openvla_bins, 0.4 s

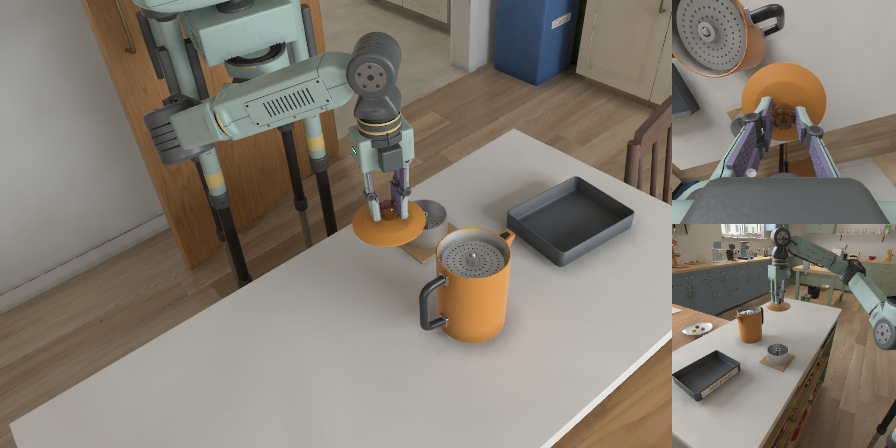R 82 -29 982, 12 75 65, -95 28 -14, 28. Base. Camera 854, -12 -74 -66

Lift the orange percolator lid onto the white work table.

101 162 180 128 128 128 2 128 128 128
